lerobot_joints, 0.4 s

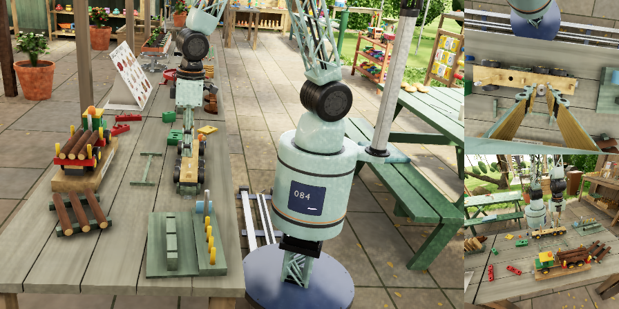R joints 54 20 138 -4 21 -161, 308 -395 116, -2 -2 -100, 93 36 -2, 27. Torso joints 34. Base. Camera 1509 122 667, -88 -26 -40, -32 95 7
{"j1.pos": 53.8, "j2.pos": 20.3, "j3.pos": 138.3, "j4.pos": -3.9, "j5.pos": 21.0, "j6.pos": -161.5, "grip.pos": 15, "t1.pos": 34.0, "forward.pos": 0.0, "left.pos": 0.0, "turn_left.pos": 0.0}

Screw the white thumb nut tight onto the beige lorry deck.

{"j1.pos": 52.2, "j2.pos": 21.4, "j3.pos": 139.2, "j4.pos": -1.0, "j5.pos": 19.4, "j6.pos": -163.0, "grip.pos": 0, "t1.pos": 34.0, "forward.pos": 0.1, "left.pos": 0.1, "turn_left.pos": 0.0}
